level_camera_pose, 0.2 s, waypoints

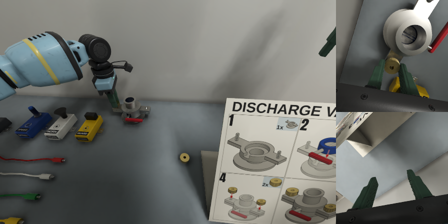R 388 101 294, 0 100 0, -87 0 49, 60. L -219 339 423, 1 100 1, 16 0 -99, 29. Base. Camera 417, 0 69 73, 100 0 0
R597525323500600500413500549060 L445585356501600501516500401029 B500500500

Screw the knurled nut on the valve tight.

R597525324500600500413500549060 L445585356501600501516500401019
